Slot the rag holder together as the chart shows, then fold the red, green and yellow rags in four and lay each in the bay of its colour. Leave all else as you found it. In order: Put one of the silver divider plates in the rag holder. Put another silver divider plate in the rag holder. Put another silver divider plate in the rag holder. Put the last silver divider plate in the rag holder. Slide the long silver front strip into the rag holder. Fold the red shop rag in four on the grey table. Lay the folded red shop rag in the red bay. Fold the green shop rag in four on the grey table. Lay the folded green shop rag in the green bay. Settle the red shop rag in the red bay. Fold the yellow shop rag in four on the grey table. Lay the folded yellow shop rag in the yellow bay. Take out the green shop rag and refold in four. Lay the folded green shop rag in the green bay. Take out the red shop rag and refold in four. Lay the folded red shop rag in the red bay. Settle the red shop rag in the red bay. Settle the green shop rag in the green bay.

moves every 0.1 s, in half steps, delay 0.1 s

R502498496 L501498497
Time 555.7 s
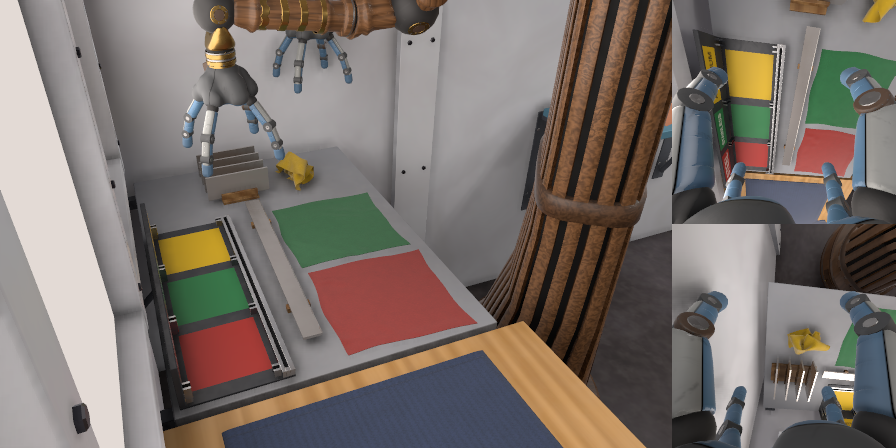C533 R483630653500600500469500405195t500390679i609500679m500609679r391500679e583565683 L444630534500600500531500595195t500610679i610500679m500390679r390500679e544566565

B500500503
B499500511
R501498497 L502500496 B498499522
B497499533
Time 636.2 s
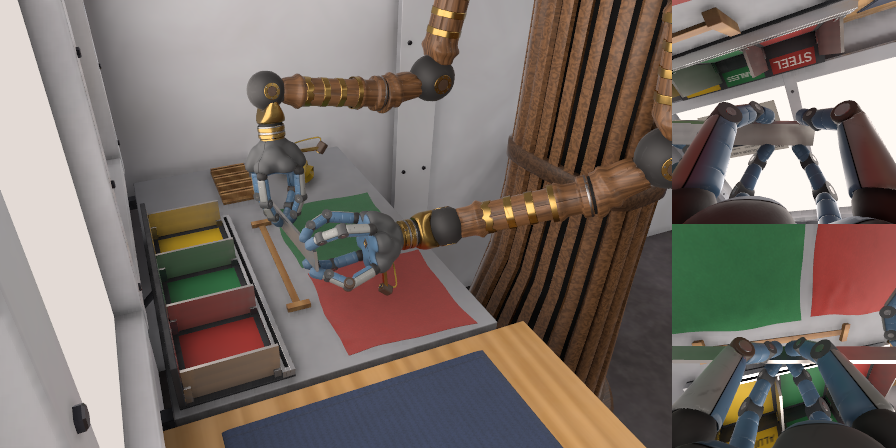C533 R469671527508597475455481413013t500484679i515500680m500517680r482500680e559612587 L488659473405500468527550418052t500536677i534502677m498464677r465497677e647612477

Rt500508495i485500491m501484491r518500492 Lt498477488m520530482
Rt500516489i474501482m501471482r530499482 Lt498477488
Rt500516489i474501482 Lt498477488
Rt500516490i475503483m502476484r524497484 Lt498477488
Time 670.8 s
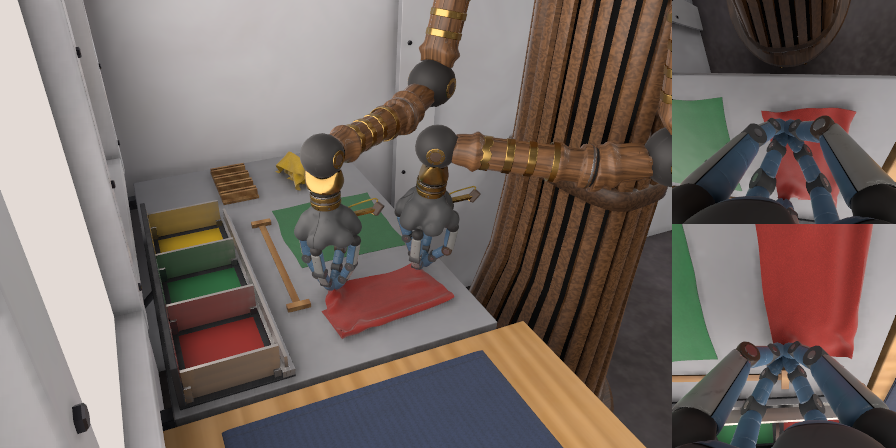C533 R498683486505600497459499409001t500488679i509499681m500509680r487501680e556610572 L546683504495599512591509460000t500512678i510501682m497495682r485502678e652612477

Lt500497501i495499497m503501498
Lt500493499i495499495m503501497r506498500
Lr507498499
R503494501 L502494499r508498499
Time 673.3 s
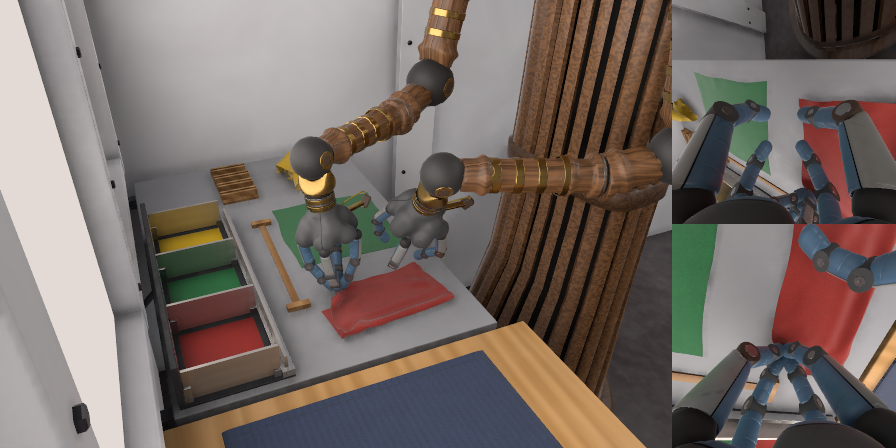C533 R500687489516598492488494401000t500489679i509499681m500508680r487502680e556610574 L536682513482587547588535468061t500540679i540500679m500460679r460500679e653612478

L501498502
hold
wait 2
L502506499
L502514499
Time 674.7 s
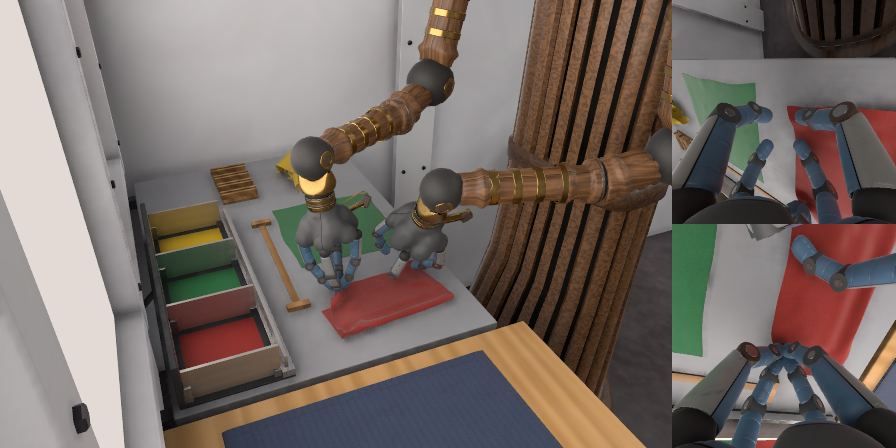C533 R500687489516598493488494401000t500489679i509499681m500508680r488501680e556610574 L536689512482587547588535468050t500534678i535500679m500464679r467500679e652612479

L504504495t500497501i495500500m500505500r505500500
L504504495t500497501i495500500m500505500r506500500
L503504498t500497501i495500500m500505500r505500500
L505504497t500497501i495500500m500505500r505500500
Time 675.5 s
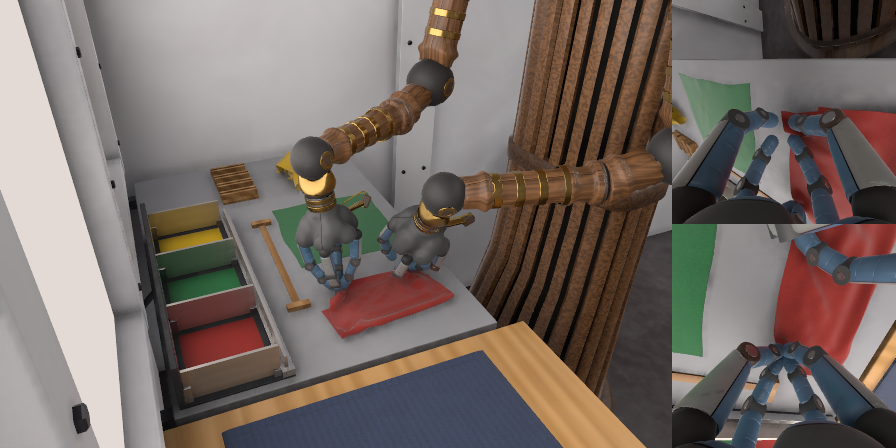C533 R500687489516598493488494401000t500489679i509499681m500508680r488501680e556610574 L537690510482587547588535468025t500521678i523500679m500476679r480499679e652612478

L502504496t500497501i494500500m500506500r505501500
L505504497t500497501i494500500m500506500r506501500
L505504497t500497501i494500499m500506499r506501500
L505504497t500497501i493500499m500507499r506501500
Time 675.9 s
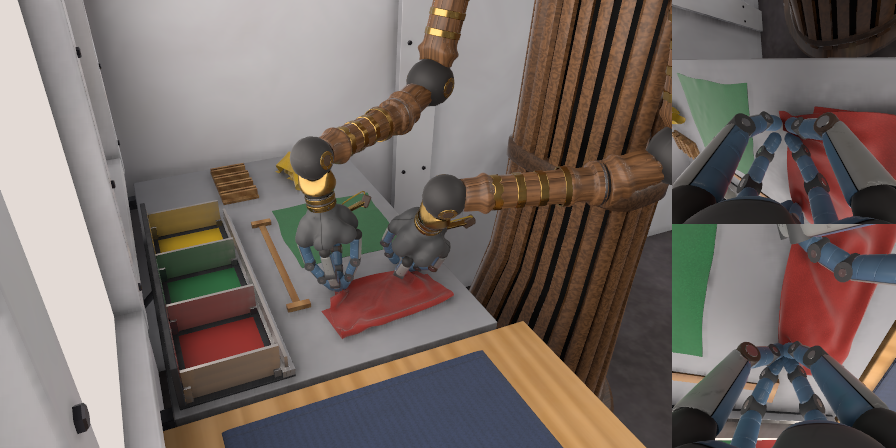C533 R500687489516598493488494401000t500489679i509499681m500508680r488501680e556610574 L537691509482587547588535468013t500515678i517500680m500483680r486499679e653612478

L503504498t500497500i494500499m500506499r506501499
L503504498t500496501i495500500m500506500r504502499
Lt500495500i494500499m500506499r502503498
Lt500495500i493500499m499507499
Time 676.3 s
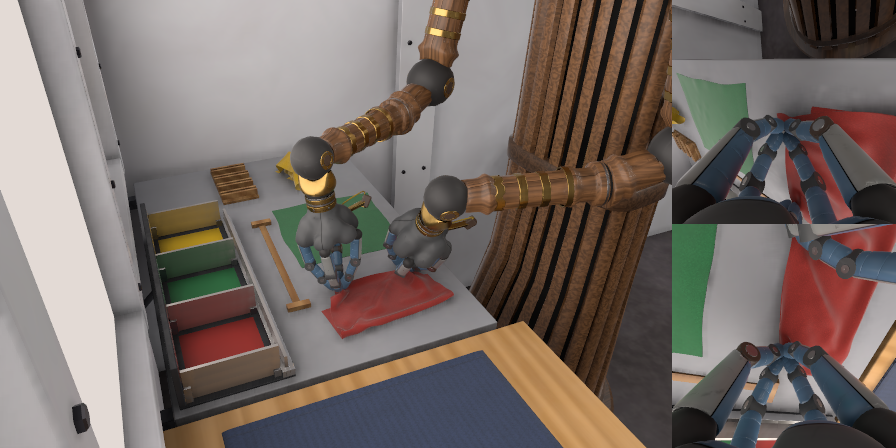C533 R500687489516598492488494401000t500489679i509499681m500508680r488501680e556610574 L538691508482587547588535468005t500512679i512500680m501487680r487496681e653611478

Lt500501499i491500500m499510500r503504498
Lt500501499i490500499
Lt500497499m500511498r505504498
Lt500492497i489500492m500511491r509503495
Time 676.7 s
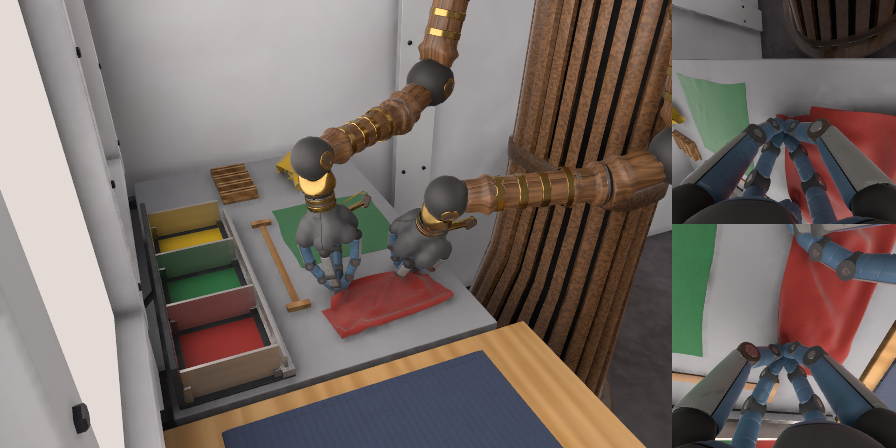C533 R500687489516598493488494401000t500489679i509499681m500508680r488501680e556610574 L538691508482587547588536468003t500512679i511501684m500489684r486497680e653612478

Rt500516490i474501483 Lt500491496i487499490m500513490r511503494
R501498502t500515491i475501484m500477485r524499485 Lt500488493i481500486m500519485r517503490
Ri476501484m500478485r523499486 L501502502t500486492i477500484m501523484r521504487
Rt500514492i476501485m500478486 L502494499t500486492
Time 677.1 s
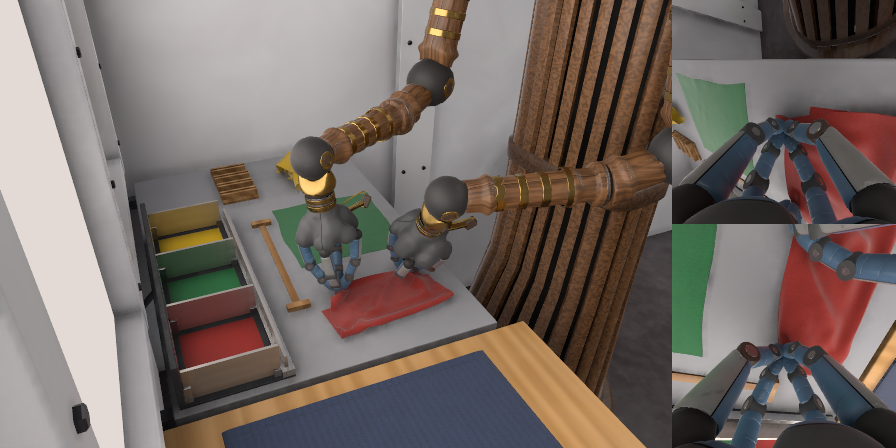C533 R500687489516598493488494401000t500489679i509499681m500508680r488501680e556610574 L538691508482587547588535468000t500509679i510500681m500490681r487496680e653612478

R502498499r522499487 L501486497
R503496498m500479487 L501478494
R502492496501500502500i477501486 L502470492
R503478491504498502500r521499487 L501462487497500499500
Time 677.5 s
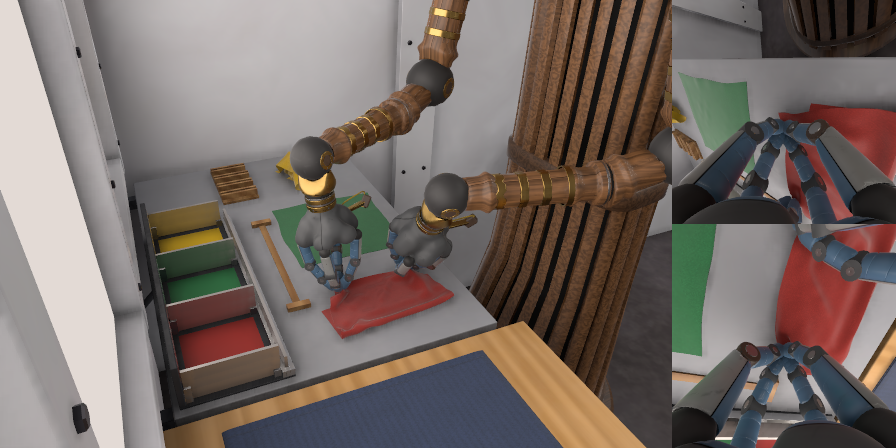C533 R500687488516599493488494401000t500489679i510499681m500508680r488501680e556610574 L538688507482587547588535468000t500509679i510500681m500490681r487496680e654611478

R504466485506498501500 L501460484496500498500
R504468485 L502468489496500498500
R503480491503500501500 L502478492
R503490498
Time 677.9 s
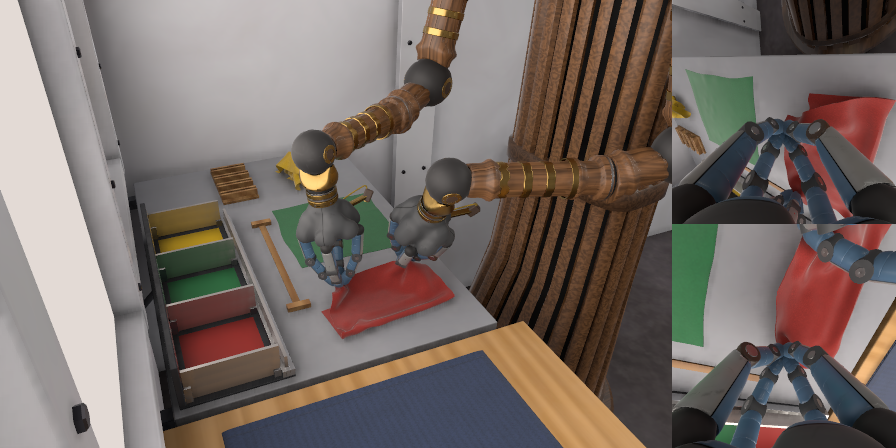C533 R501681485515599496489497401000t500489679i510499681m500508680r488501680e554609571 L538680504483588544588534467000t500509679i510500681m500490681r487496680e654611478

hold
hold
L501498502
hold
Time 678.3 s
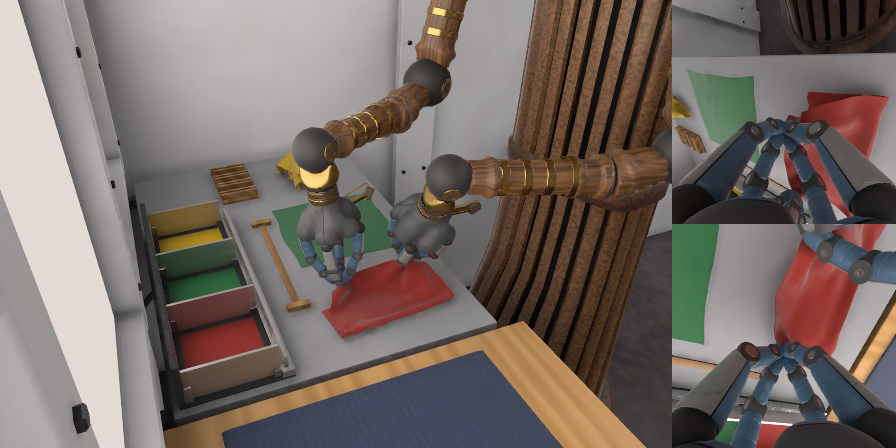C533 R501680485515599496489498401000t500489679i510499681m500508680r488501680e553609571 L538680503483588544588534467000t500509679i510500681m500490681r487496680e654611478

hold
hold
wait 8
R504492492 L504492492
R510482479501500502500 L509484482
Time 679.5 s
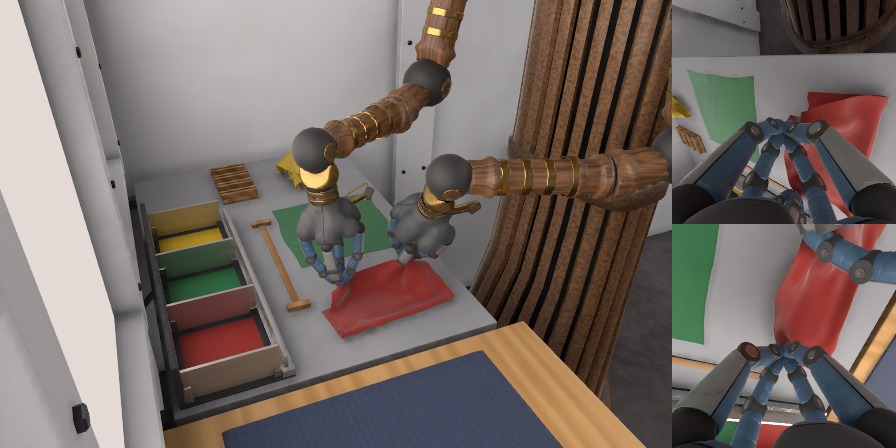C533 R501680485515599496489498401000t500489679i510499681m500508680r488501680e553609571 L538679503483588544588534467000t500509679i510500681m500490681r487496680e654611478

R517468457504500502500 L517470462
R524458440506500501500 L522458444
R529456422506500501500 L528458430e512496489
R532464413507500503500t500513492 L530466419
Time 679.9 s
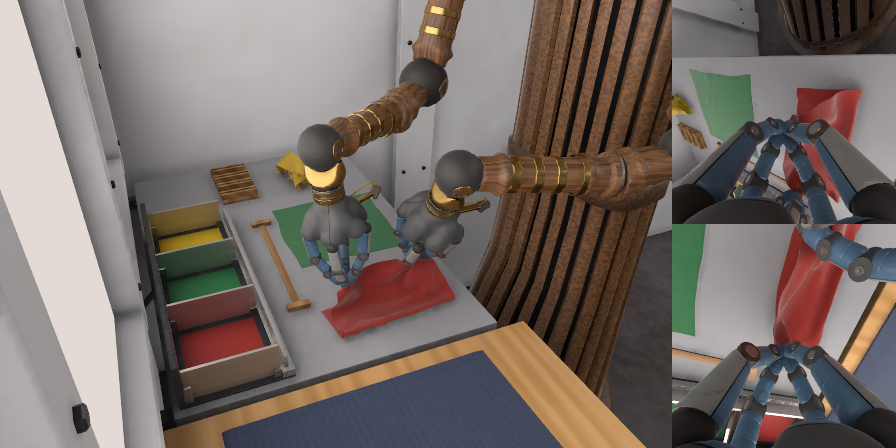C533 R505673474513599499489501401000t500489679i510499681m500508680r488501680e548606562 L542672493483588544588534467000t500509679i510500681m500490681r487496680e658610477

R534482404 L531484414
R530504409503500501500 L528504420499500498500
R512526453 L513528462
R494542502497500499500 L496544508
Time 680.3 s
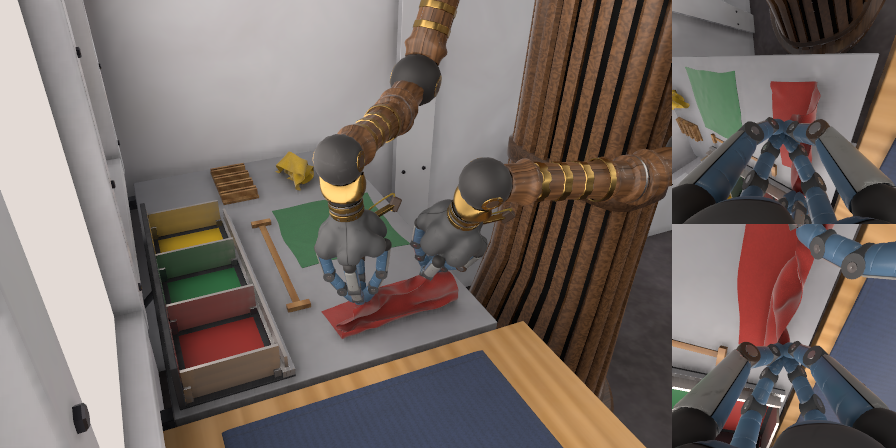C533 R511672455512599504489505401000t500489679i510499681m500508680r488501680e543599548 L548671476483588544588534467000t500509679i510500681m500490681r487496680e659610476

R482544537494504499500 L485546539
R479538551493506500500 L482538551497500499500
R480536552494508499500 L483534553496500501500
R481536547497512499500 L484534547496500501500
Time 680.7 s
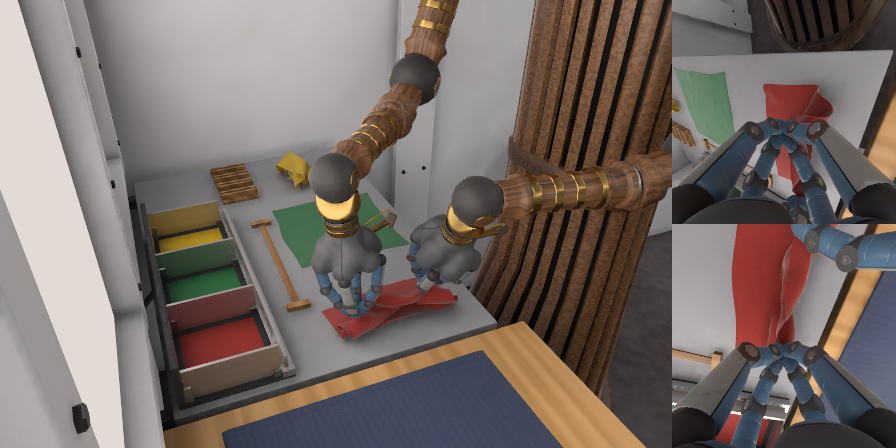C533 R508681462513599501486502401000t500489679i510499681m500508680r488501680e545602555 L545680483484588544588533467000t500509679i510500681m500490681r487496680e657611477

R479536544497512499500 L484536545497500499500
R482536544499512498500 L486534543497500499500
R485526535500510500500 L488526535497500499500
R491518526500506500500 L493518524497500499500
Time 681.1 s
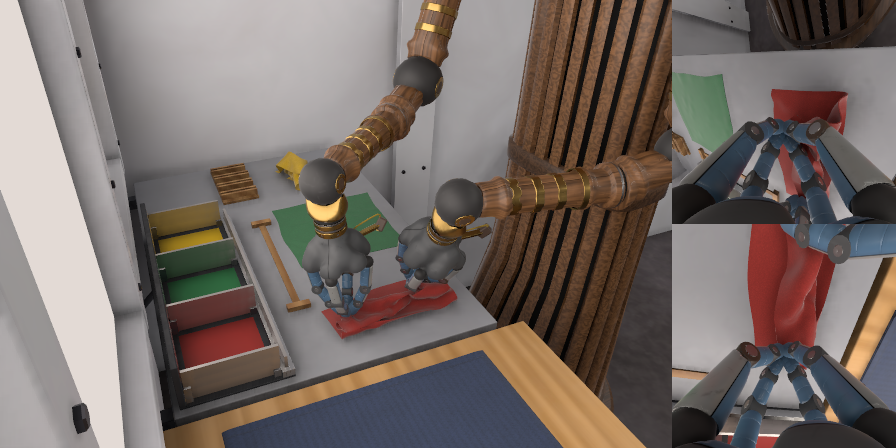C533 R503689471514599498477501403000t500489679i510499681m500508680r488501680e547605561 L541688493485589542589531466000t500509679i510500681m500490681r487496680e654611478

R496508515 L497506514
hold
hold
L501500502
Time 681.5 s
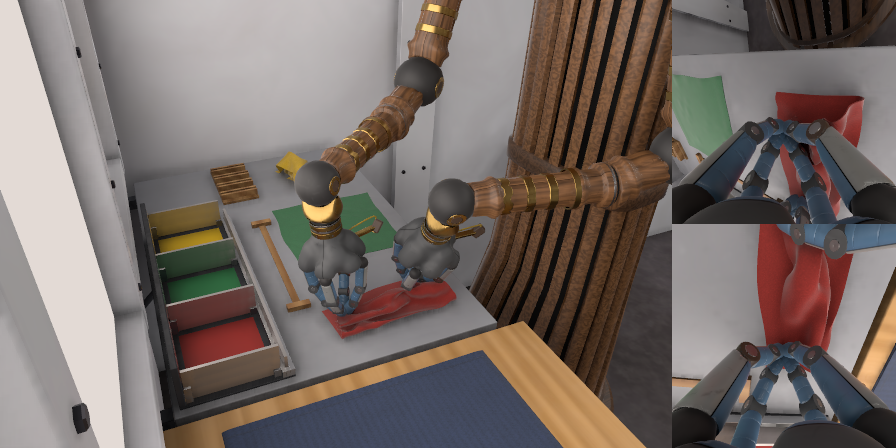C533 R502691473514599498475501403000t500489679i510499681m500508680r488501680e547605562 L540690495485590541589531465000t500509679i510500681m500490681r487496680e653611478

hold
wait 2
L499500503
hold
hold
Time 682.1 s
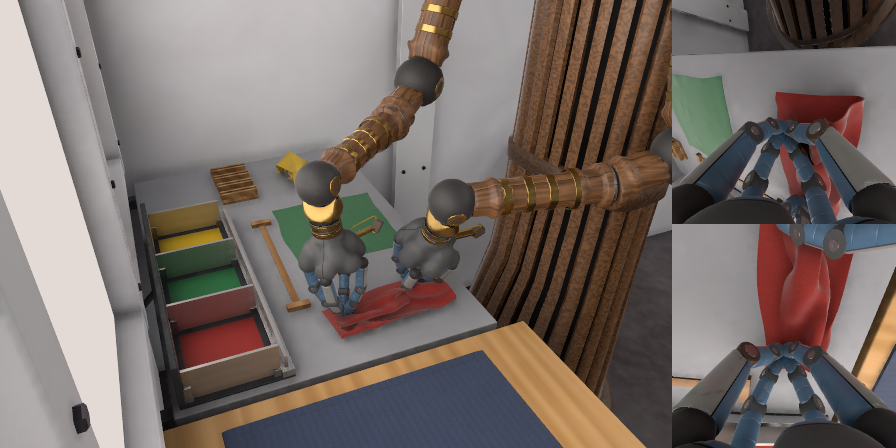C533 R502691473514599498476501403000t500489679i510499681m500508680r488501680e547605562 L540690495485590541589531465000t500509679i510500681m500490681r487496680e653611478

L501498502
hold
R503494501 L503494501
R504484499500498500500 L503484498
R505468497498494501500 L504468495501500502500
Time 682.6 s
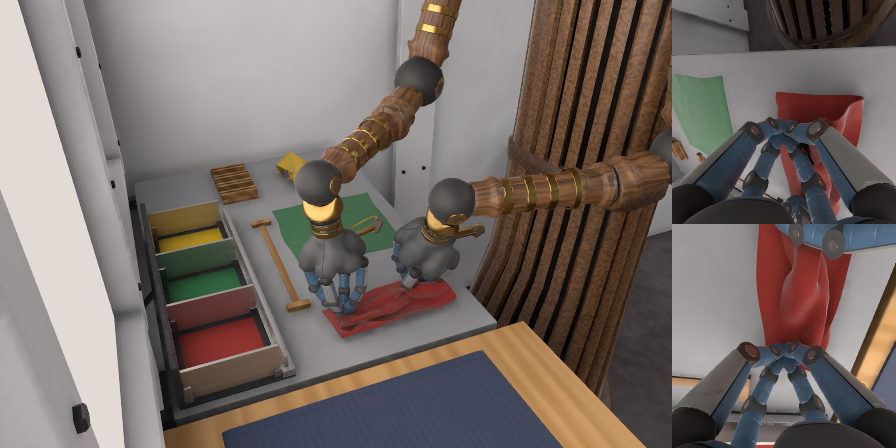C533 R502689473514599498476501403000t500489679i510499681m500508680r488501680e548605562 L540689495485590541589531465000t500509679i510500681m500490681r487496680e654611478

R508448494498488501500 L508448490503500501500
R510430490501486502500 L510430483503500501500
R514416485501486502500 L511416478503500501500
R516408477502488499500 L514410471e504500492
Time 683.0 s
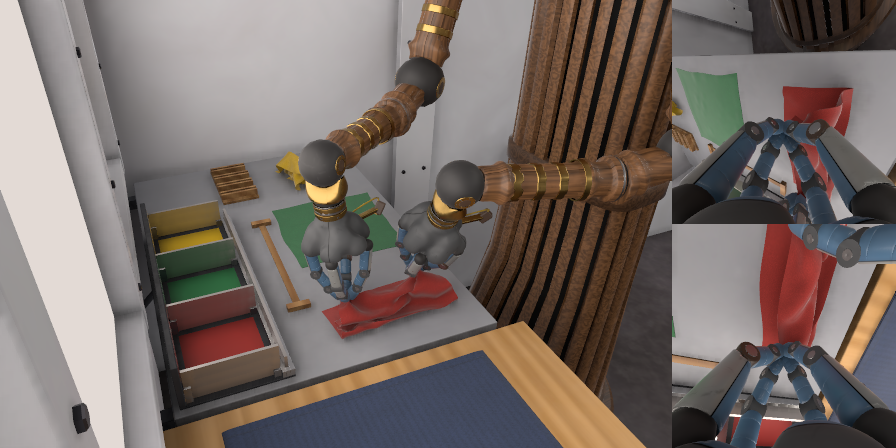C533 R504675470513599498485500401000t500489679i510499681m500508680r488501680e548605562 L542674491483589543588533466000t500509679i510500681m500490681r487496680e657611478

R515406473502492499500 L513408467m500522486
R516416467503496501500 L514418464499502498500
R517432464 L516432463496500498500
R517464462504500499500 L516464463
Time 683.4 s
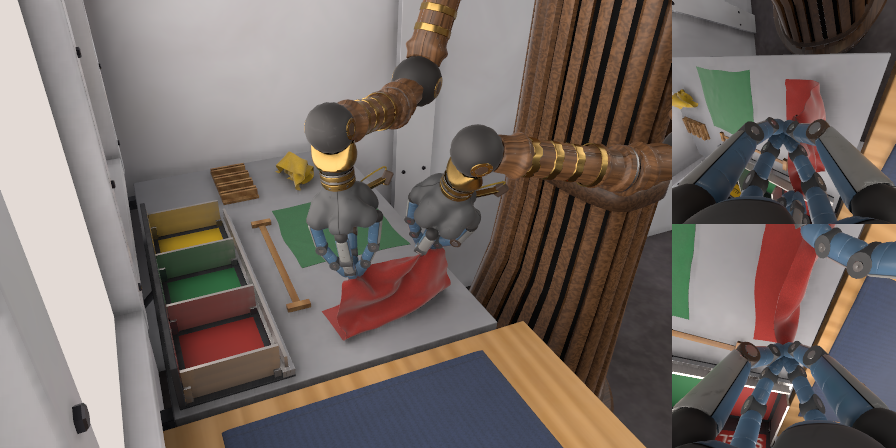C533 R508657463512599500489501401000t500489679i510499681m500508680r488501680e545603556 L545656483484590541588532466000t500509679i510500681m500490681r487496680e657611477

R516506460 L515506461
R518534456503500501500 L514536464
R517540454 L516542463
R518540456501500502500 L516542463
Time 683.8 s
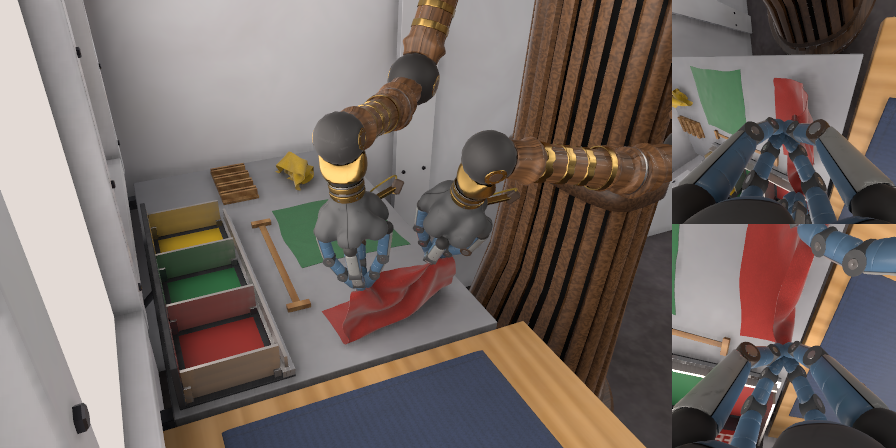C533 R512662453512599503489505401000t500489679i510499681m500508680r488501680e542599548 L548661474484590542589531466000t500509679i510500681m500490681r487496680e658610477

R518538459 L516540463
R515534465500500500500 L513534469
R510524476 L510524479
R505512487498500501500 L507514488
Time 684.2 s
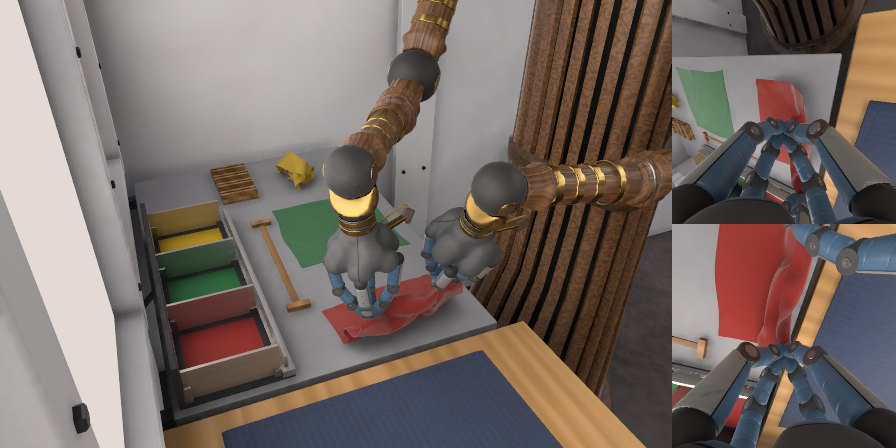C533 R515670445512599505489506401000t500489679i510499681m500508680r488501680e541594540 L551669467484589542589532466000t500509679i510500681m500490681r487496680e659610477

hold
L502498503497500499500
hold
hold
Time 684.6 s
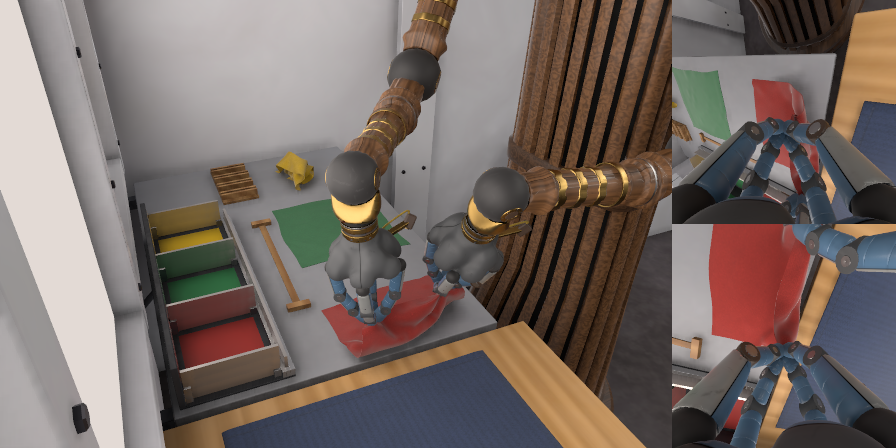C533 R515670444511599504489506401000t500489679i510499681m500508680r488501680e542594540 L552670466484590541589531466000t500509679i510500681m500490681r487496680e659610477

hold
hold
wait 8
R497500514 L498502511
R492504527497500499500 L493506522
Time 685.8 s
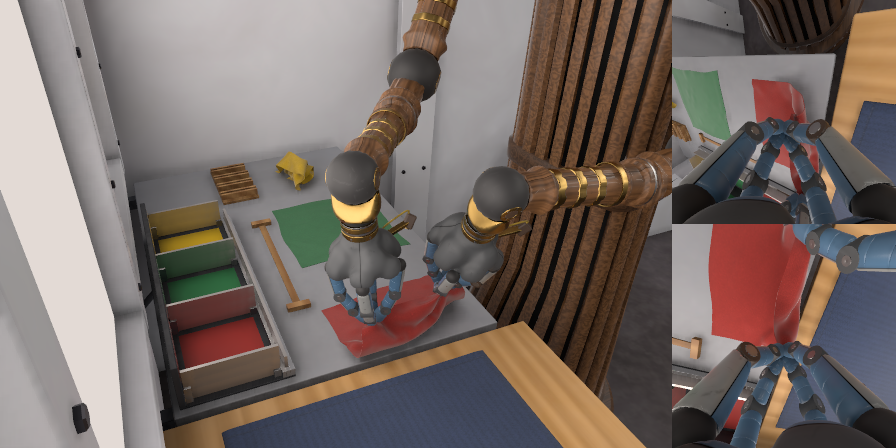C533 R515670445511599504489505401000t500489679i510499681m500508680r488501680e542595541 L551670466484590541589531466000t500509679i510500681m500490681r487496680e659610477

R481512547 L487512541
R474518561496502498500 L481518557
R473524567496504498500 L480522562
R475526566497506499500 L481524561
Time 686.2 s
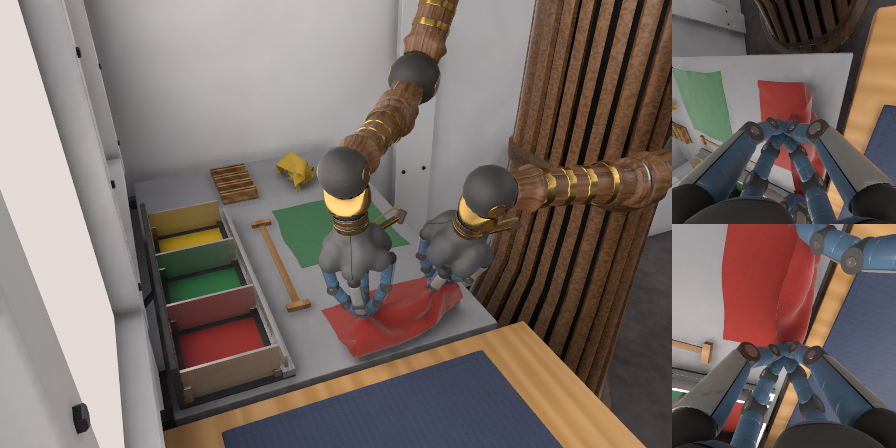C533 R510674455513599502488503401000t500489679i510499681m500508680r488501680e544600551 L548673476485590541589531465000t500509679i510500681m500490681r487496680e659610477

R476528560497508499500 L483526557
R478530556499510498500 L484528555
R477530555500512500500 L483530553
R477532552500512500500 L485532552
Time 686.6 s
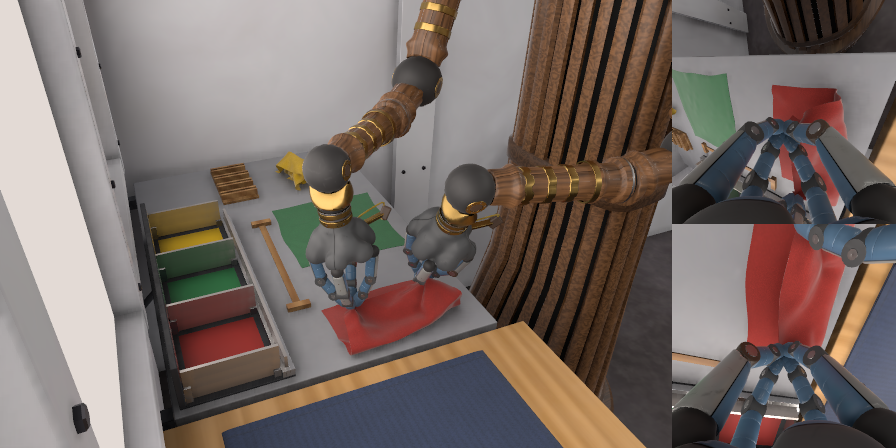C533 R505680467514599499482502402000t500489679i510499681m500508680r488501680e547605560 L544680488485590541589531466000t500509679i510500681m500490681r487496680e657611478

R485534535499510498500 L490532538
R492534517500506500500 L496534519
R499530503 L501530504e495500493
R502522496 L505524497
